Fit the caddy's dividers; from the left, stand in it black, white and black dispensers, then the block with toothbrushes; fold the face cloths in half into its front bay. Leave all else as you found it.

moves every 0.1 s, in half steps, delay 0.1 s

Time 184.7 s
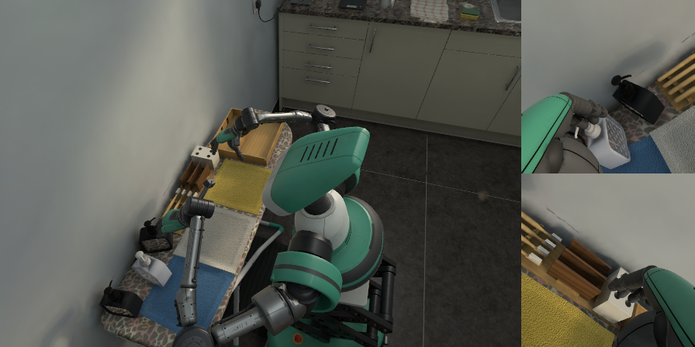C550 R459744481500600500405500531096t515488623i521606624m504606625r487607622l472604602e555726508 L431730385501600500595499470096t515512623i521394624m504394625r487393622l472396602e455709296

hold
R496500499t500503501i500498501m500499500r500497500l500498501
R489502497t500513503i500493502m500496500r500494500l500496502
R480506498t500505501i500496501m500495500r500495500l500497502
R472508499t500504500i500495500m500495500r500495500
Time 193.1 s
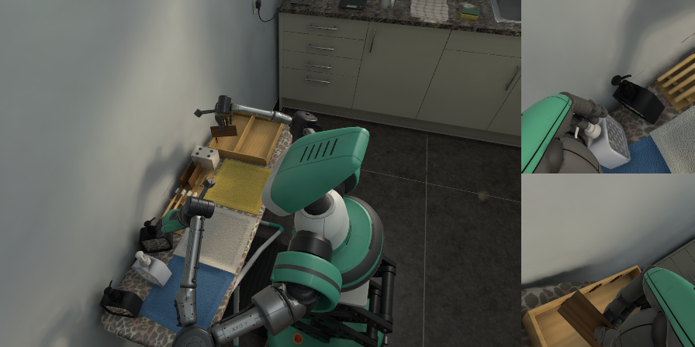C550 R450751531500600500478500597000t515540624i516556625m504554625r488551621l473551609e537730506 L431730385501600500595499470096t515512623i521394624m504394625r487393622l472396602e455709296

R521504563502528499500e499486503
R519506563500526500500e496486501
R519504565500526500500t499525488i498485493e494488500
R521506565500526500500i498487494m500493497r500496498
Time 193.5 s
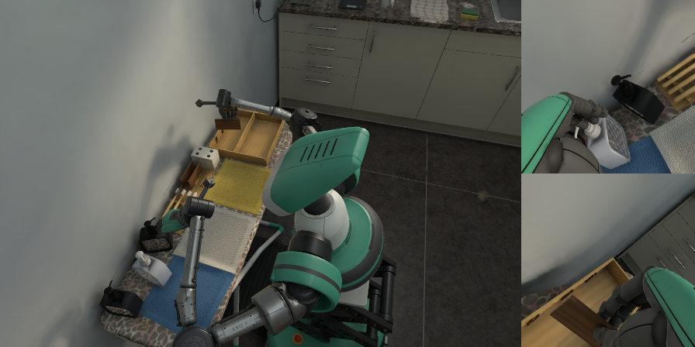C550 R455752546500600499501501600000t516539624i523554625m505554625r488553622l473551609e535726506 L431730385501600500595499470096t515512623i521394624m504394625r487393622l472396602e455709296

R521506565502526499500
R519506565502524499500i499484493e484486497
R519506565503524501500e480482498
R519508563501526502500e477482495
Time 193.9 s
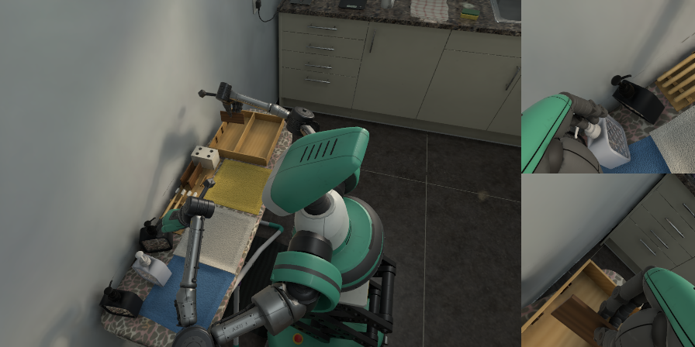C550 R459753560501600500519500598000t515540624i521555626m504554625r487552622l473551609e532724505 L431730385501600500595499470096t515512623i521394624m504394625r487393622l472396602e455709296

R516518554500520500500i500483492e479490492
R512524542502512499500e484494495
R509528528502506499500
R506526517
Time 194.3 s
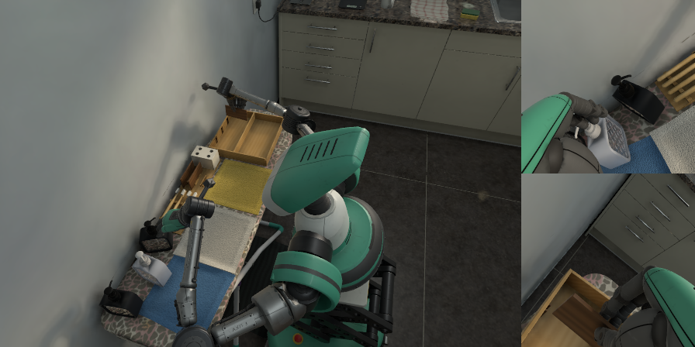C550 R463758570500600500531500595000t515540624i521555625m504554625r487552622l473551609e528722504 L431730385501600500595499470096t515512623i521394624m504394625r487393622l472396602e455709296

R503516508
hold
hold
hold
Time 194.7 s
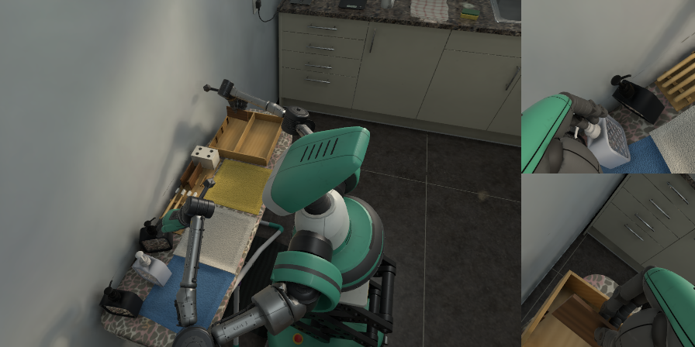C550 R463760572500600500532500595000t515539624i521555625m504554625r487552622l473551609e528723504 L431730385501600500595499470096t515512623i521394624m504394625r487393622l472396602e455709296

hold
R500500500502498499500
R500502500
R498504501504496499500
R498504501504494499500
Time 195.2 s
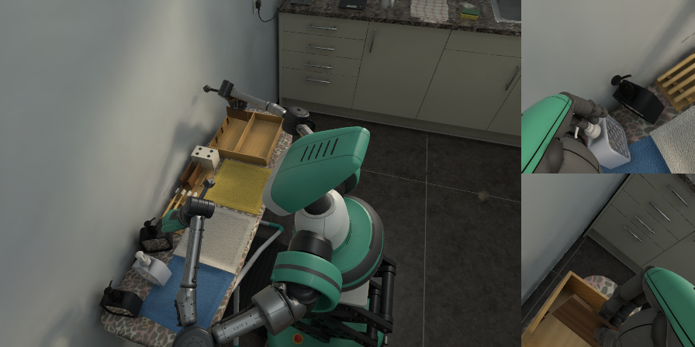C550 R463761572501600502530498595000t515539624i521555625m504554625r487552622l473551609e528723504 L431730385501600500595499470096t515512623i521394624m504394625r487393622l472396602e455709296

R498504501505492496500t498525489
R496504501505490496500
R496504499505490496500
R498504501506492498500
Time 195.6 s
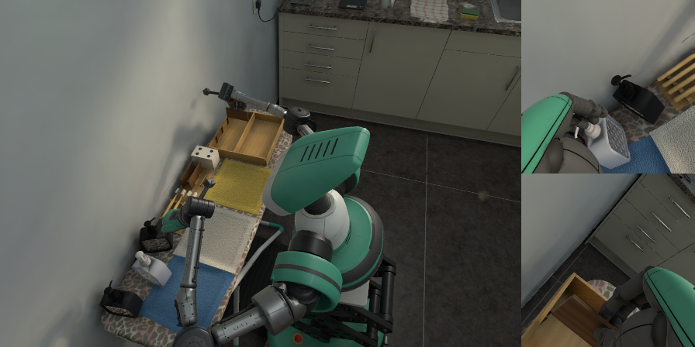C550 R462762572503600505525495597000t515539624i521555625m504554625r487552622l473551609e529724504 L431730385501600500595499470096t515512623i521394624m504394625r487393622l472396602e455709296

R498502501504494499500
R498502501504496499500
hold
hold
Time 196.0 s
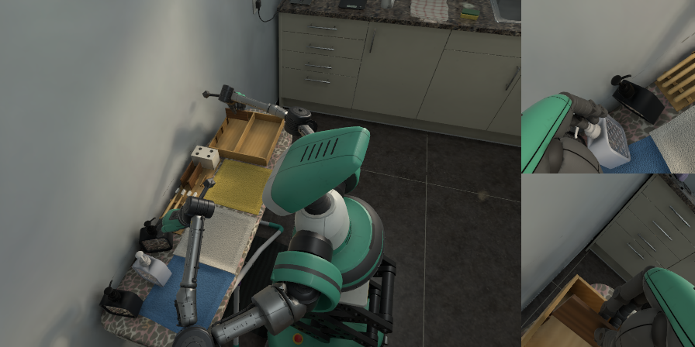C550 R462763572504600508521491597000t515539624i521555625m504554625r487552622l473551609e530724505 L431730385501600500595499470096t515512623i521394624m504394625r487393622l472396602e455709296

hold
hold
R502498499
hold
R502498499
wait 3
R500498500499500498500
R497500499499502498500
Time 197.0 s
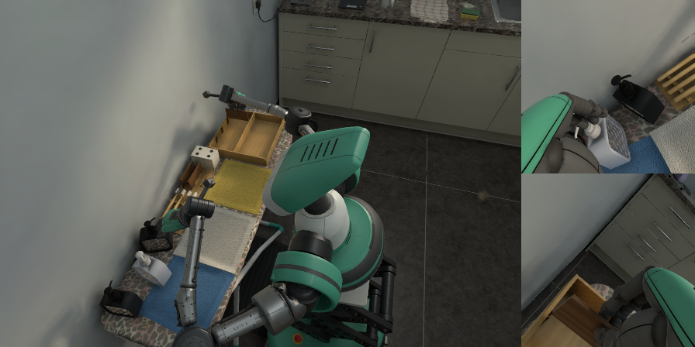C550 R462763572504600508521491597000t515539624i521555625m504554625r487552622l473551609e531724505 L431730385501600500595499470096t515512623i521394624m504394625r487393622l472396602e455709296

R497504499
R500506500
R502508499
R502508499
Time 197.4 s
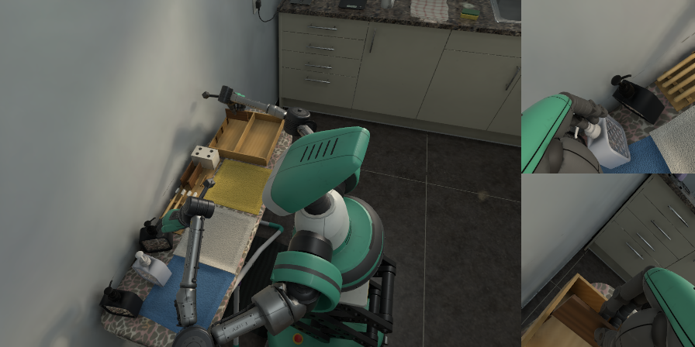C550 R462763572505600508521492597000t515539624i521555625m504554625r487552622l473551609e530724504 L431730385501600500595499470096t515512623i521394624m504394625r487393622l472396602e455709296

R500508500
R500508500
R500508500
R500506500
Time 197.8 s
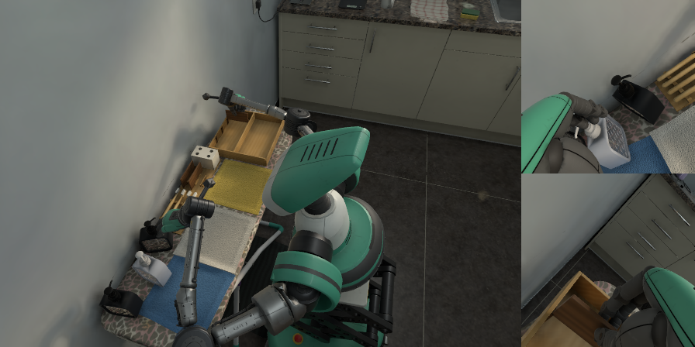C550 R462766572505600508521492597000t515539624i521555625m504554625r487552622l473551609e530725504 L431730385501600500595499470096t515512623i521394624m504394625r487393622l472396602e455709296

hold
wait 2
R502502499
R502506499
R500508500
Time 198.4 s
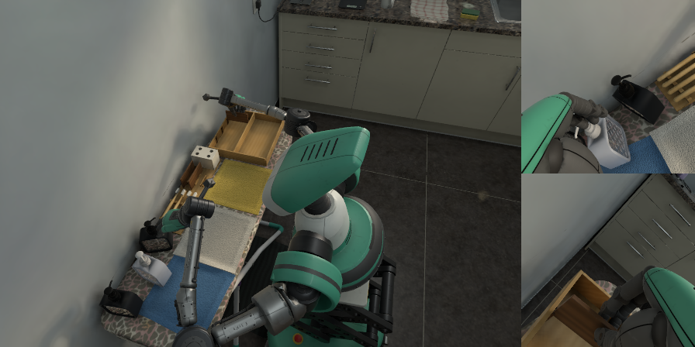C550 R462767572505600508521492597000t515539624i521555625m504554625r487552622l473551609e530726504 L431730385501600500595499470096t515512623i521394624m504394625r487393622l472396602e455709296

R500510500
R500512500
R500512500
R499512498
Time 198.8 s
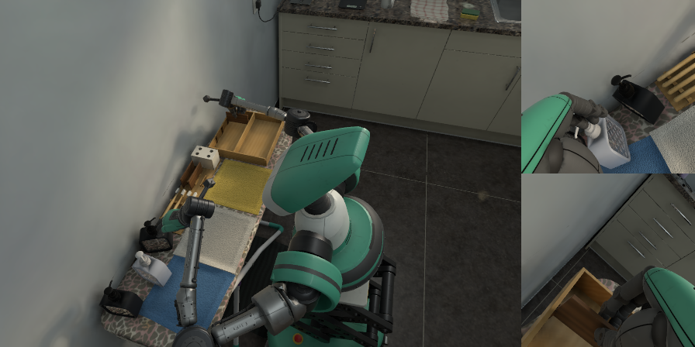C550 R462769572505600508521492597000t515539624i521555625m504554625r487552622l473551609e530726504 L431730385501600500595499470096t515512623i521394624m504394625r487393622l472396602e455709296

R499512498
R499512498
R499514498
R499514498
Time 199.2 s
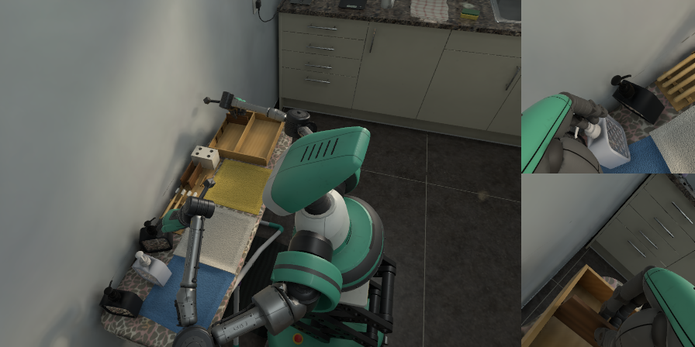C550 R462771572505600508522491597000t515539624i521555625m504554625r487553622l473551609e530727504 L431730385501600500595499470096t515512623i521394624m504394625r487393622l472396602e455709296

R499514498
R499512498
R499508498
R499504498
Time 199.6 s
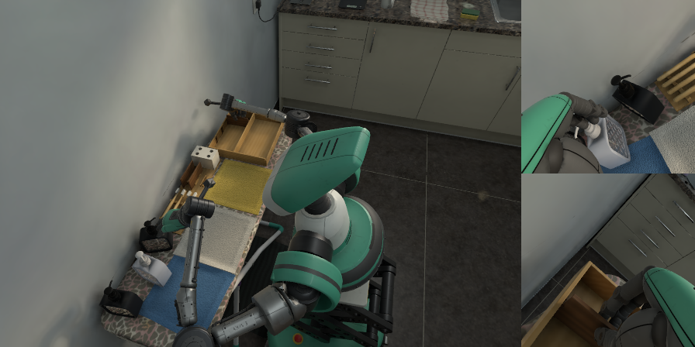C550 R462774573505600508521491597000t515540624i521555625m504554625r487553622l473551609e530728504 L431730385501600500595499470096t515512623i521394624m504394625r487393622l472396602e455709296

hold
hold
R499504498
R499506498
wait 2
R499502498
R499498498
R499494498t498524489i499482492m500492496
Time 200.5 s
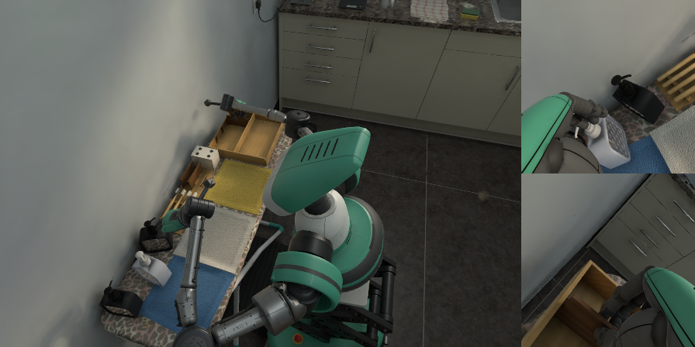C550 R462774573505600508521491597000t515540624i521555625m504554625r487553622l473551609e530728504 L431730384501600500595499470096t515512623i521394624m504394625r487393622l472396602e455709296

R499490498
Ri497484493
Ri492487494m501494497r501497499
hold
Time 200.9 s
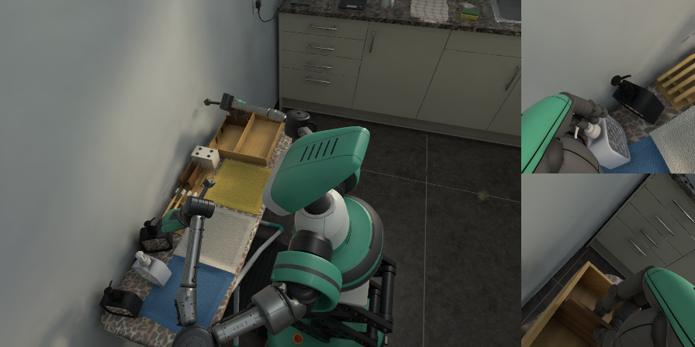C550 R462773573505600507522492597000t515539624i526555625m503553625r487552622l473551609e530727504 L431730385501600500595499470096t515512623i521394624m504394625r487393622l472396602e455709296

Rt499525489i495483493
hold
R502500499t501524489i498482492r501496498
R502504499t500519492i500486494m500494497r501497499
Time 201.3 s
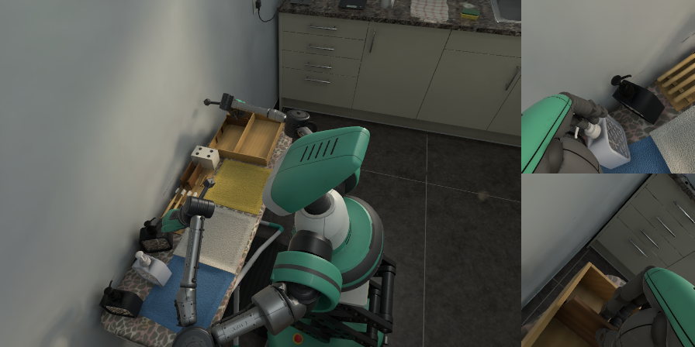C550 R462773572505600508521492597000t513539624i520555626m504554625r487553622l473551609e530727504 L431730385501600500595499470096t515512623i521394624m504394625r487393622l472396602e455709296

Rt500507498i500495498m500498499r500499500
Rt499500500i499501500m500501500r500501500l500501500
Rt499499500i499502500m500502500r500502500l500502500
Rt499498500i499502500m500502500r500502500l500503500
Ri499502500m500502500r500503500l500503500
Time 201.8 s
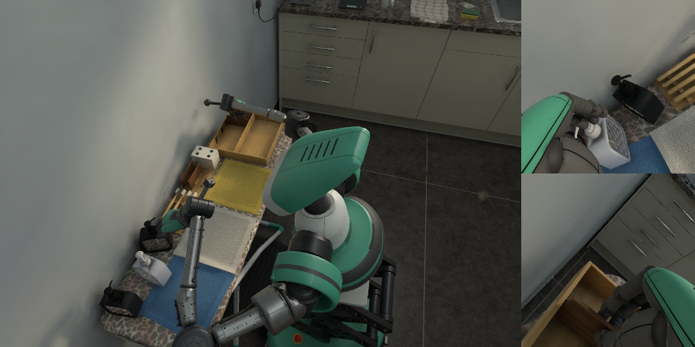C550 R462774572505600508521492597005t513537624i521557626m504556625r488554622l473552609e530728504 L431730385501600500595499470096t515512623i521394624m504394625r487393622l472396602e455709296

Rt500495500i500505500m500506500r500507500l499506500
Rt501493500i500507500m500508500r500508499l499509500
Ri500505500r500508499l499508501
Rt501496500l500509501
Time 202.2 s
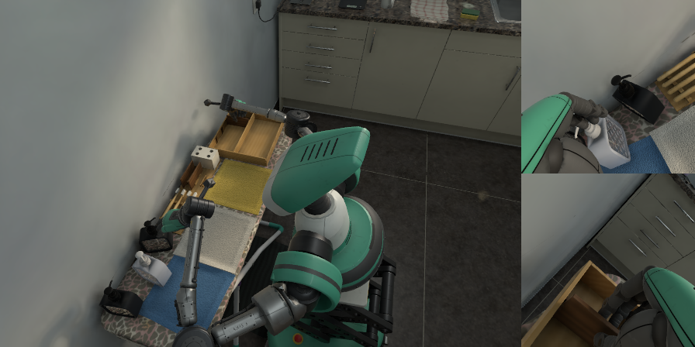C550 R462774572505600508521492597016t514532624i521563626m504563625r488562622l472560609e530728504 L431730385501600500595499470096t515512623i521394624m504394625r487393622l472396602e455709296

Rt501499500
hold
hold
hold
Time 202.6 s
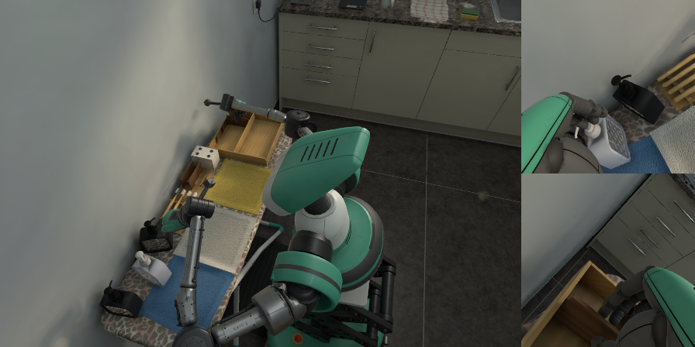C550 R462773572505600508521491597020t515530624i521564626m504565625r488565621l472567609e530728504 L431730385501600500595499470096t515512623i521394624m504394625r487393622l472396602e455709296

R500492500
R499482498
R501474496
R500468494
R500464494498500501500
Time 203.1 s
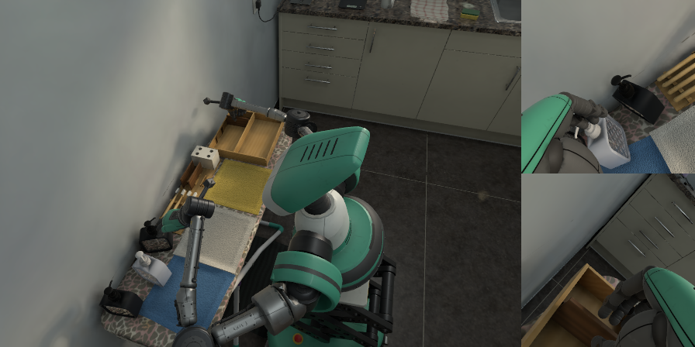C550 R462771572505600508521491597020t515530624i521564626m504565625r488565621l472567609e530727504 L431730385501600500595499470096t515512623i521394624m504394625r487393622l472396602e455709296

R499460492497498503500
R500462487495498504500
R500466487495498504500
R498474488495498504500
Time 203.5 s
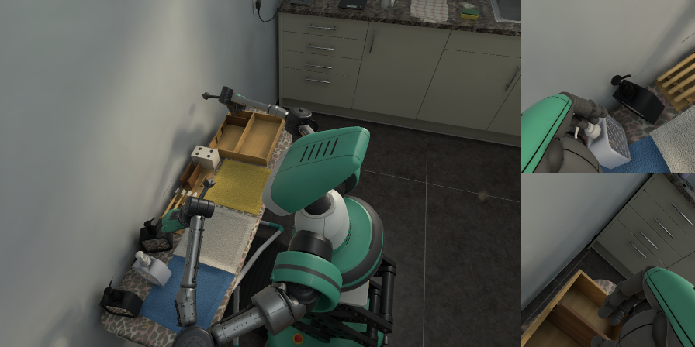C550 R462763570503600506521494598020t515530624i521564626m504565625r488565621l472567609e532724505 L431730385501600500595499470096t515512623i521394624m504394625r487393622l472396602e455709296

R499480492
R500490494499500503500
R501496497
hold
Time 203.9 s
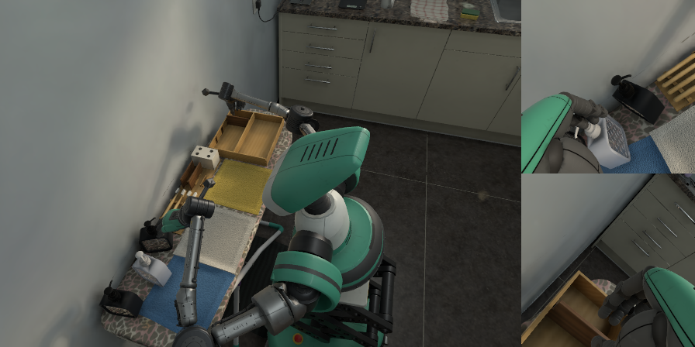C550 R461759568501600504520496598020t515530624i521564626m504565625r488565621l472567609e533723506 L431730385501600500595499470096t515512623i521394624m504394625r487393622l472396602e455709296

hold
R496498487500494500500
R491496472500486500500
R486492456497480499500
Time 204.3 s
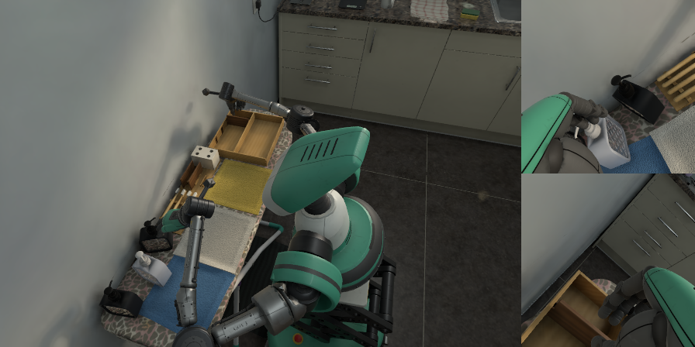C550 R460759566500600504517496598020t515530624i521564626m504565625r488565621l472567609e534723506 L431730385501600500595499470096t515512623i521394624m504394625r487393622l472396602e455709296

R482490445497476499500
R477490436498470501500
R475490430498468501500
R476488428496468499500
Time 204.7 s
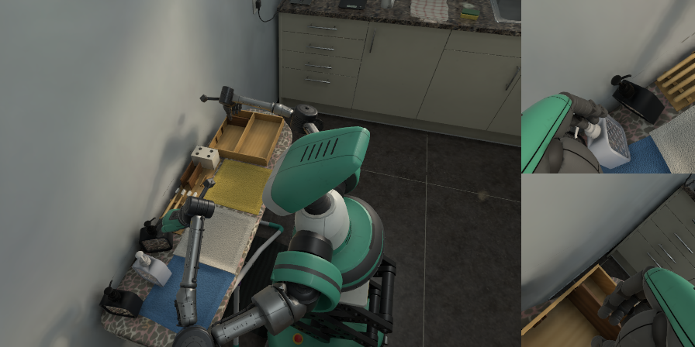C550 R457757556500600503501497600020t515530624i521564626m504565625r488565621l472567609e538723507 L431730385501600500595499470096t515512623i521394624m504394625r487393622l472396602e455709296

R476488428496468499500
R475490430498466501500
R473492431498466501500
R471496432497466499500
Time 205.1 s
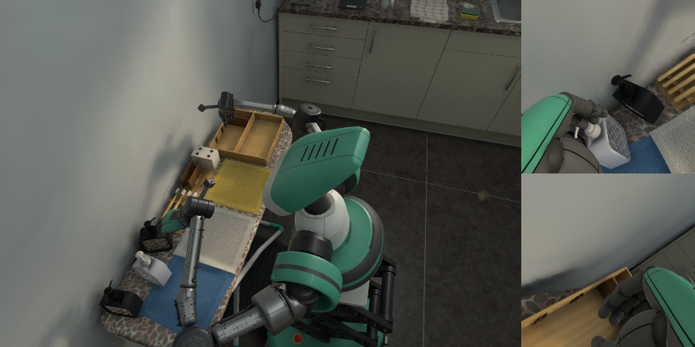C550 R451755541500600501478499598020t515530624i521564626m504565625r488565621l472567609e541723507 L431730385501600500595499470096t515512623i521394624m504394625r487393622l472396602e455709296

R469500432497466499500
R466502435498466501500
R466502435498466501500
R467502437500466500500
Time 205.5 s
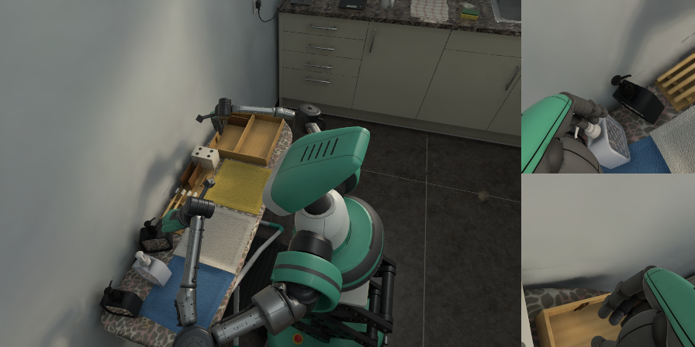C550 R444755526500600500452500588020t515530624i521564626m504565625r488565621l472567609e539724507 L431730385501600500595499470096t515512623i521394624m504394625r487393622l472396602e455709296

R469502437500466500500
R468502435500466500500
R466502435500466500500
R466502435499466503500
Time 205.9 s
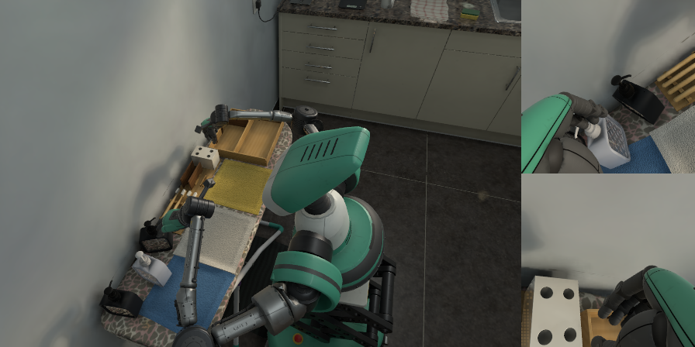C550 R437756512501600501432500573020t515530624i521564626m504565625r488565621l472567609e536725506 L431730385501600500595499470096t515512623i521394624m504394625r487393622l472396602e455709296

R466502435499466503500
R467502437500466500500
R467502437500466500500
R469504437500468500500
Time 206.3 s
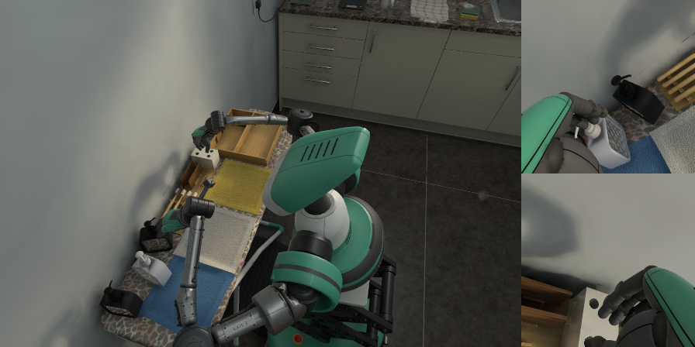C550 R430756501500600501418500557020t515530624i521564626m504565625r488565621l472567609e532727505 L431730385501600500595499470096t515512623i521394624m504394625r487393622l472396602e455709296

R469510439498468501500
R470520447498474501500
R475528456500482500500
R480530466500490500500
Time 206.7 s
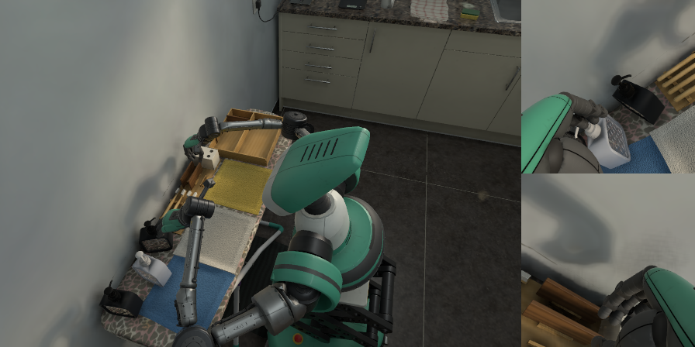C550 R423759487500600500407500536020t515530624i521564626m504565625r488565621l472567609e525729502 L431730385501600500595499470096t515512623i521394624m504394625r487393622l472396602e455709296

R486526477501494502500
R492524490
R499524496
R502524499
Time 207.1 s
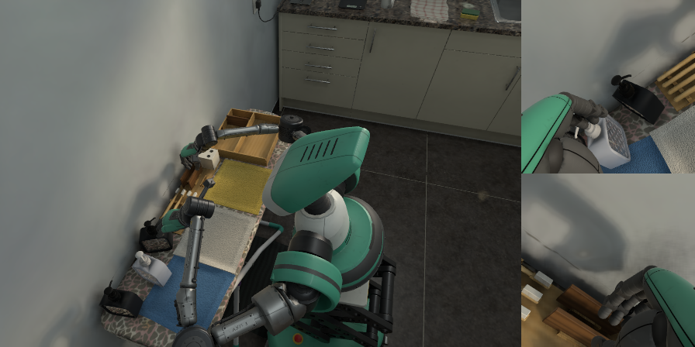C550 R420765483500600501405500532020t515530624i521564626m504565625r488565621l472567609e524731501 L431730385501600500595499470096t515512623i521394624m504394625r487393622l472396602e455709296

R502524499
R500522500
R500524500
R500524500
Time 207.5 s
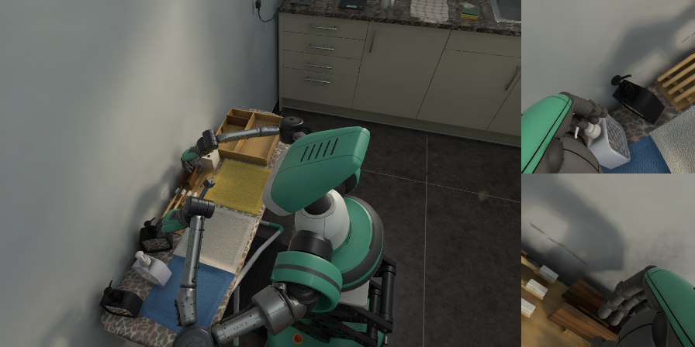C550 R420770483500600501405500532020t515530624i521564626m504565625r488565621l472567609e524733501 L431730385501600500595499470096t515512623i521394624m504394625r487393622l472396602e455709296

R500522500
R500512500
hold
R500500500
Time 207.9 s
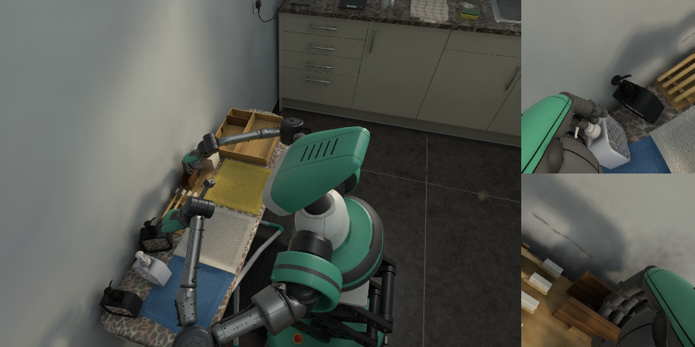C550 R420774483500600501405500532020t515530624i521564626m504565625r488565621l472567609e525734500 L431730385501600500595499470096t515512623i521394624m504394625r487393622l472396602e455709296

hold
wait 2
Rt500506500i500493500m500495500r500496500l500494500
hold
Ri500493499m500495500r500496500l500494500
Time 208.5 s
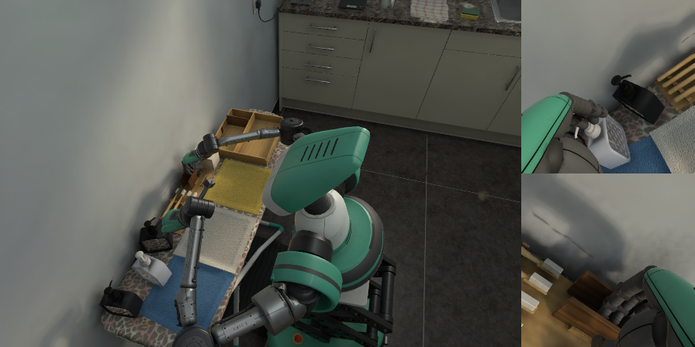C550 R420774483500600501405500532012t515534624i521559626m504561625r488562621l472562610e525734500 L431730385501600500595499470096t515512623i521394624m504394625r487393622l472396602e455709296

Rt500505500i500493499m500495500r500496500l501494500
Rt500504500i500494500m500495500r500496500l500494500
Rt500505500m500494500r500496500l500494500
Rt500500499i500500499m500494500r500496500
